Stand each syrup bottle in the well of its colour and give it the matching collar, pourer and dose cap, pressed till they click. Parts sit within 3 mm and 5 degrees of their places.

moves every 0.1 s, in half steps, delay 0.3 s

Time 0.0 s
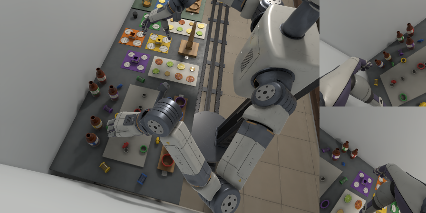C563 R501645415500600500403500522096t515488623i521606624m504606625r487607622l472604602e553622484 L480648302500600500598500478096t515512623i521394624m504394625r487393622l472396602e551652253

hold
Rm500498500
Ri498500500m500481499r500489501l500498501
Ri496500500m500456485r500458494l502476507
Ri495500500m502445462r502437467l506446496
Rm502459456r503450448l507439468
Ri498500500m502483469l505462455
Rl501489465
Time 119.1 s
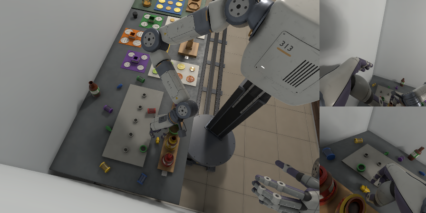C563 R506707315498597475400500506015t515526625i515568626m506543574r490540566l479539560e499641399 L572614265442552563581541541096t515511623i521396625m504396625r487395622l472397603e662666270

R502518499t500505500i501494500
Rt500505500i501494500
Rt500501500i500497500
Rt501508497i502491496m500500499r500500499l500500499
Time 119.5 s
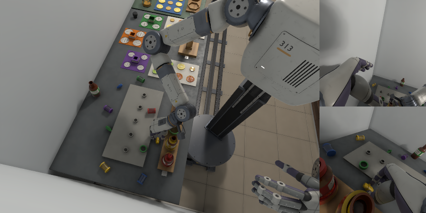C563 R506713314498597474400499505005t515532625i515562626m506543574r490540566l479539560e501644398 L572614265442552563581541541096t515511623i521396625m504396625r487395622l472397603e662666270

Rt502517494i503482493m500500497r500500497l501500497
Rt503523491i504478490
Rm500500497r500500497l501501497
R499484498500504494500t503523491m500500497r500500497l501500497e490490498
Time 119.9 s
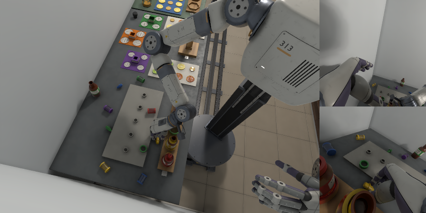C563 R506714314498597474400499505003t515533625i516559625m506543573r490540565l479539559e501644398 L572614265442552563581541541096t515511623i521396625m504396625r487395622l472397603e662666270

R499458498502510487500i504479491m500500497r500500497l500500498e483480499
R496444498505518475500m500500497r500500497l500500498e482474497
R496448498506528461500
R496460498508536451500m500500497r500501497l500501498
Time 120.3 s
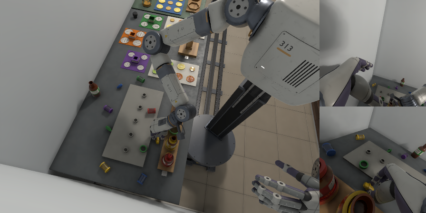C563 R506712314500597474400501507002t515534624i516558625m506544569r490540561l479539555e501644398 L572614265442552563581541541096t515511623i521396625m504396625r487395622l472397603e662666270

R494466500508538445500
R496468498508538445500m500500497l500501498
R497468500508538445500r499501499
R500470500510538447500
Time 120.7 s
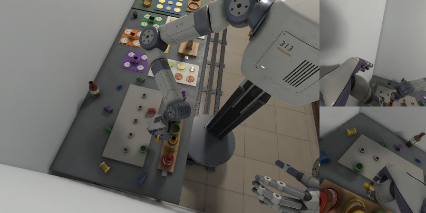C563 R506702314522595477408528528002t515535624i516558625m506544566r491540558l479540553e498639397 L572614265442552563581541541096t515511623i521396625m504396625r487395622l472397603e663666270

R502470499510538447500m500501498r499501499l500501499
R504472499508536448500
R506472498507538447500e497498497
R507474499508538445500r500502499
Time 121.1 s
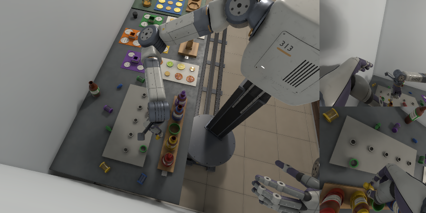C563 R506695314549583473435555552002t515535624i516558625m507544564r490541557l478541551e496637396 L572614265442552563581541541096t515511623i521396625m504396625r487395622l472397603e663666270

R507474499508538445500
R510476499508536445500
R511476498507538447500
R513474500507538447500
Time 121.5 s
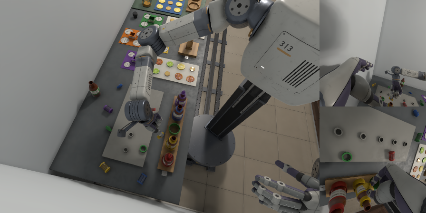C563 R508689313568563461476569569002t515535624i516558625m507545563r490543556l478542551e496637395 L572614265442552563581541541096t515511623i521396625m504396625r487395622l472397603e662666270

R514476501508538448500
R513476500508536448500
R514478498508538445500
R517478498508538445500
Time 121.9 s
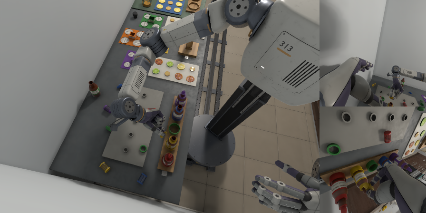C563 R511683312574538445521565573002t515535624i516558625m507545563r490543555l478542551e498640396 L572614265442552563581541541096t515511623i521396625m504396625r487395622l472397603e662666270

R520478499508538445500
R521478497508536448500
R524480498507536449500
R526488496507534452500
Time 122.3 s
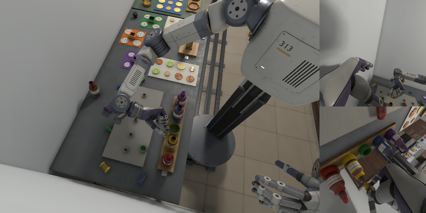C563 R514677311567516427561544566002t515535624i516558625m507545563r490543555l478542551e502644400 L572614265442552563581541541096t515511623i521396625m504396625r487395622l472397603e662666270

R527502495506530458500
R525518495504524468500
R519532494502516477500
R512530495501510486500
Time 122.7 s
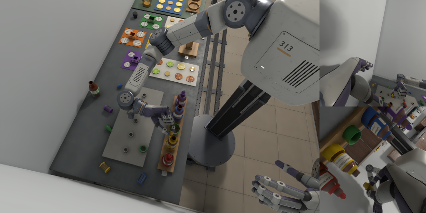C563 R518674310549500413586515549002t515535624i516558625m507545563r490543555l478542551e508649408 L572614265442552563581541541096t515511623i521396625m504396625r487395622l472397603e662666270

R506518498
hold
hold
hold
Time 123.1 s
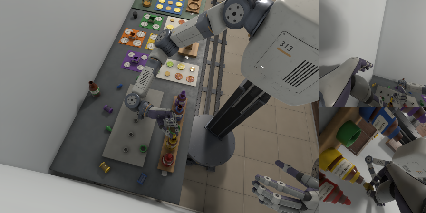C563 R521678309539496408592501539002t515535624i516558625m507545563r490543555l478542551e514654411 L572614265442552563581541541096t515511623i521396625m504396625r487395622l472397603e662666270

R500504500502500499500
R502510499502500496500
R503516500
R501518502
hold
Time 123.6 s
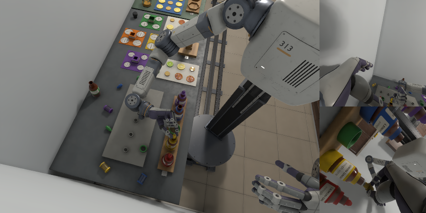C563 R521679309539496408592500539002t515535624i516558625m507545563r490543555l478542551e514654411 L572614265442552563581541541096t515511623i521396625m504396625r487395622l472397603e662666270

R500506500
hold
hold
hold
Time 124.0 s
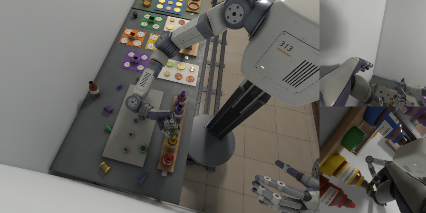C563 R522682309539495408592499539002t515535624i516558625m507545563r490543555l478542551e515655410 L572614265442552563581541541096t515511623i521396625m504396625r487395622l472397603e662666270

R500506500t505533484i506469484m500500501r500500501
R500514500t506540478i508463478
R500522500i508462477
R500526500t506540478
R500528500m500500499r500500499
R500532500
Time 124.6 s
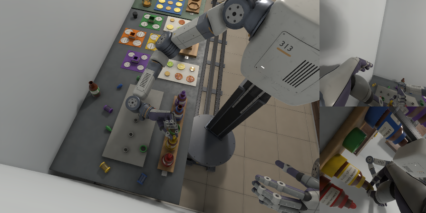C563 R522683309539495408592499539001t515535624i516558625m507545563r490543556l478542551e515655409 L572614265442552563581541541096t515511623i521396625m504396625r487395622l472397603e662666270

R500530500504500502500t509539479i509461476
hold
hold
R501512502t504521492i504478491
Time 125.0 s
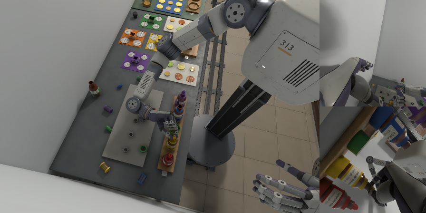C563 R522685309539493408592499539000t511536623i516559625m507545563r490543556l478542551e516657407 L573614265442552563581542541096t515511623i521396625m504396625r487395622l472397603e663666270

R501498502t500499500i500499500
R500496500t500498500i500502500
R498494501t500500499i500501500
R493478514t500499499i500502499
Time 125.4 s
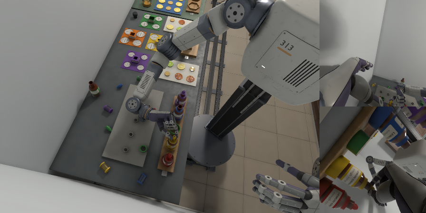C563 R522685309539494408592498539001t512536624i516559626m507545562r490543556l478542551e516656407 L573614265442552563581542541096t515511623i521396625m504396625r487395622l472397603e663666270

R484460527500498503500t499497500i499503500
R468458543502492509500t501491501i499508500m500499505r500498504l500498504
R451466553505484515500t502492501i500506500m500499504r500499504l500499503
R433472566508472528500i500503500m500499507r500498507l501498505
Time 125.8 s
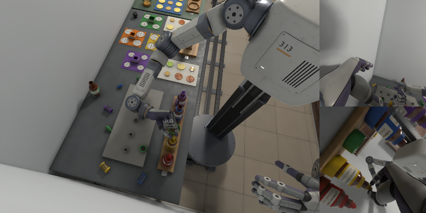C563 R521682310539496408592499539005t512534623i516561625m507545562r490543556l478542551e515655410 L572614264442552563581541541096t515511623i521396625m504396625r487395622l472397603e662666270

R423478574511462538500r500500504e438430495
R420486576512454545500t501500500r500500503l500500502e430416486
R420496576513452546500m500500502r500500502l500500502e433410481
R422506575515452548500m500500502r500500502l501499502e444418477
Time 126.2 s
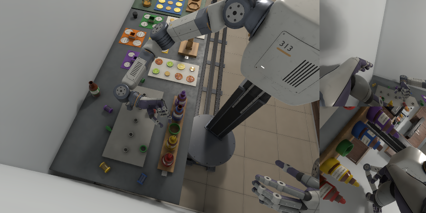C563 R510676322552506415585510552015t514526624i515568626m507543568r490541562l478540555e508647414 L572614265442552563581541541096t515511623i521396625m504396625r487395622l472397603e662666270

R423516576516452549500m500500502r500500502l501499503e455426478
R426524574515452548500m499500502r500500502e465434480
R428530572515452548500m499500502r500499501e471438485
R431534570516452549500r500499501e481448493
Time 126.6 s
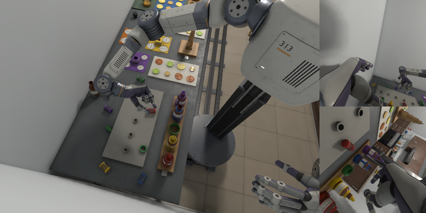C563 R495676338570533437557527577015t515526624i515568626m507543571r490541564l479539558e495630411 L572614265442552563581541541096t515511623i521396625m504396625r487395622l472397603e662666270

R434536570516450549500
R434536570515450548500m500501501
R435538572515450548500
R436540570513452549500
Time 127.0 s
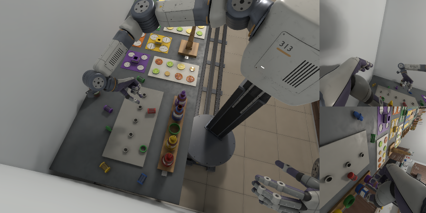C563 R480683354571561465519532593015t515526624i515568626m506543573r490540566l479539560e489618408 L572614265442552563581541541096t515511623i521396625m504396625r487395622l472397603e662666270

R436540570515452551500
R436542573516452549500
R436544573515454548500
R441544566511464538500
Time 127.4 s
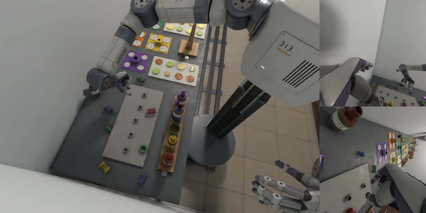C563 R466691369553584493477522595015t515526624i515568626m506544574r490540566l479539560e489614411 L572614265442552563581541541096t515511623i521396625m504396625r487395622l472397603e662666270

R450542556508474525500
R466544540505486515500
R483542523
R494528508500498503500
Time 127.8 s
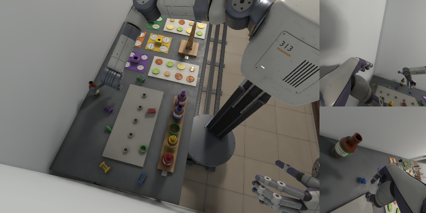C563 R453700384526596512448503585015t515526624i515568626m506544574r490540566l479539560e491613418 L572614265442552563581541541096t515511623i521396625m504396625r487395622l472397603e662666270

hold
hold
hold
R501518502
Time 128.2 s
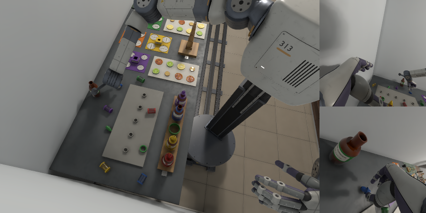C563 R449707388522597515444500583015t515526624i515568626m506544574r490540566l479539560e492615418 L572614265442552563581541541096t515511623i521396625m504396625r487395622l472397603e662666270

R503534500t500505500i500494500
R504538502
R503530500i500493500
R501518502t500504500i500493500
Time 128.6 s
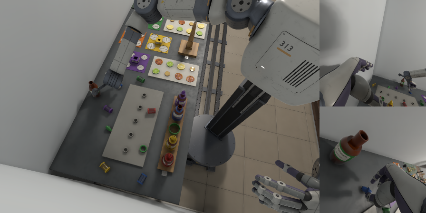C563 R449709389521597515444500583015t515526624i515568626m506544574r490540566l479539560e492615418 L572614265442552563581541541096t515511623i521396625m504396625r487395622l472397603e662666270

Ri501493500
Rt500504500i501493499
Rt500503499i501494498
Rt501512496i502486495m500500498r500500498l500501498
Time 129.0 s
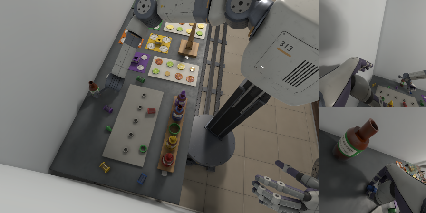C563 R449714389521597515444500583006t515531624i515560626m506544574r490540566l479539560e492618416 L572614265442552563581541541096t515511623i521396625m504396625r487395622l472397603e662666270

Rt502521492i504479491m500500497r500500497l501500497
Rt502523491i504478490m500500497r500500497l501500497
R502484499499500498500t503523492i504477490m500500497r500500497l501500497
R502452496498498494500t503522492m500500497r500500497
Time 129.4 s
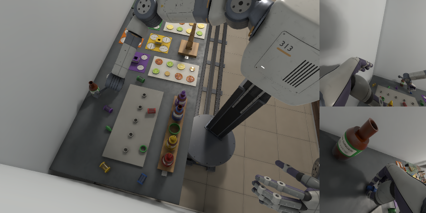C563 R449714389521597515444500583003t515532624i516557626m506544573r490540565l479539558e492618416 L572614265442552563581541541096t515511623i521396625m504396625r487395622l472397603e662666270

R505426493497494481500t503519494i502480492m500500497r500500497l500500498
R511418491494486466500t503512496i501487495m500500497r500500497l500500498
R520430486490480451500t503515495i501485494m500500497l500500498
R527446479486478444500t503517494i501483493m500500497r500501497l500501498
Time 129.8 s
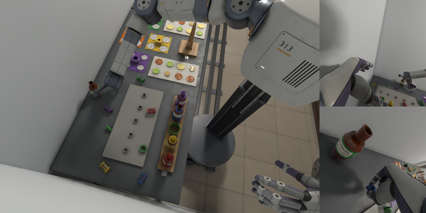C563 R450708388524596514443502582002t514533624i517557626m506544569r490540561l479539555e492616418 L572614265442552563581541541096t515511623i521396625m504396625r487395622l472397603e662666270

R534462476485476442500t503515495i503485494m500500497
R538472473480474443500t502511497i502490497m500500497l500501499
R542476472476474444500m500501498r499501499l500501499
R543476471473474444500m500501498e493498485
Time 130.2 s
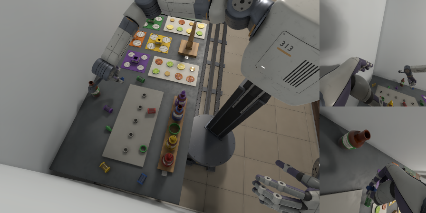C563 R456694385553584513438528573003t515533624i516557626m506544566r490540558l479540553e492611420 L572614265442552563581541541096t515511623i521396625m504396625r487395622l472397603e662666270

R545480472472474445500i501489496r500501499l500501499
R545482469469476448500
R546484471464476449500
R548484470461476452500r499501499
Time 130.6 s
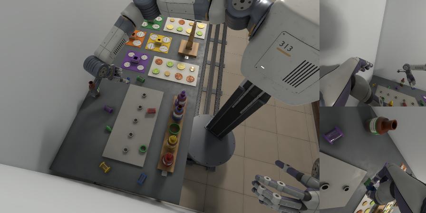C563 R466688380579559514444563554004t516533624i517557626m506545563r490541557l478541551e491611418 L572614265442552563581541541096t515511623i521396625m504396625r487395622l472397603e662666270

R551484470458476454500
R549484468457478456500
R551484470454480455500
R551484470454482458500r500501500
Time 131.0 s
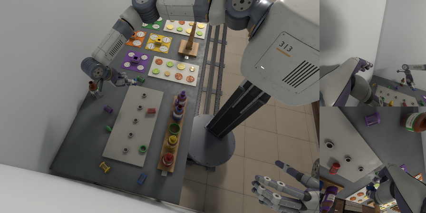C563 R476684374593532518464589527004t516532624i516557626m506545562r490542556l478541551e490613416 L572614265442552563581541541096t515511623i521396625m504396625r487395622l472397603e662666270

R552484469451484461500t502512496i502489496
R551484470448486463500t502515495i503486495
R551484470446488465500t502517494i503484494
R552484469443490467500t502519494i503482493
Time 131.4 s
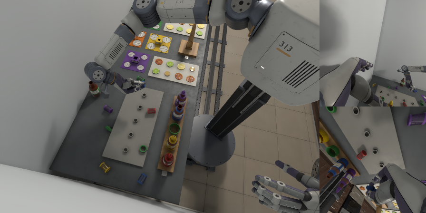C563 R487680368596509525492599493004t516532624i516557626m506545562r490543556l478541551e491616414 L572614265442552563581541541096t515511623i521396625m504396625r487395622l472397603e662666270

R554486467443494470500t502521492i503480491e508516503
R554488467441496471500t503523492i503477490
R555490469441498471500
R553492470441500474500
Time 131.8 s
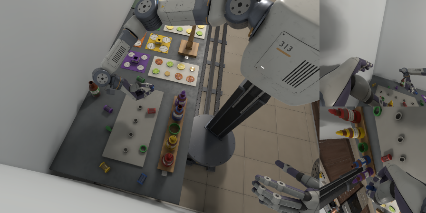C563 R497676362595497532518588456003t516533624i518557626m506545562r490543556l478541551e492621415 L572614265442552563581541541096t515511623i521396625m504396625r487395622l472397603e662666270

R553492470438504477500t503519493i504481492
R553496470438506480500t503521492i504479491
R555502469439510481500t502519493i502481492
R559506465440512483500t503517494i499482492
